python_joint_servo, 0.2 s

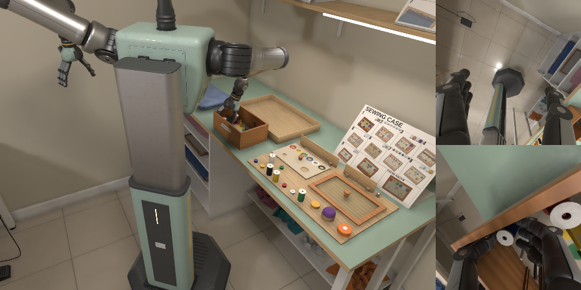R joints 78 25 -113 73 -49 15 -147, 549 -96 56, -10 34 -94, 27 -89 -35, 33, tips 0 -24 145, 23 20 146, 0 26 147, -23 20 146. L joints 43 138 -52 136 -66 24 -101, 198 527 369, 1 0 -100, 90 -43 1, 126, tips 0 76 145, 23 -74 147, 0 -74 147, -23 -74 147. Torso joints 859. Base. Camera -934 -436 917, 80 20 -56, 26 -97 2
right.servo_j([1.357, 0.443, -1.967, 1.276, -0.851, 0.254, -2.558])
right.gripper.move(0.033)
right.move_thumb(0.000, -0.024, 0.145)
right.move_index(0.023, 0.020, 0.146)
right.move_middle(0.000, 0.026, 0.147)
right.move_ring(-0.023, 0.020, 0.146)
left.servo_j([0.756, 2.411, -0.911, 2.366, -1.155, 0.418, -1.771])
left.gripper.move(0.126)
left.move_thumb(0.000, 0.076, 0.145)
left.move_index(0.023, -0.074, 0.147)
left.move_middle(0.000, -0.074, 0.147)
left.move_ring(-0.023, -0.074, 0.147)
torso.move(0.859)
base.move(0.000, 0.000, 0.000)

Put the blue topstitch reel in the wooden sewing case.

right.gripper.move(0.036)
right.move_thumb(0.000, -0.028, 0.145)
right.move_index(0.023, 0.024, 0.146)
right.move_middle(0.000, 0.025, 0.147)
right.move_ring(-0.023, 0.024, 0.146)
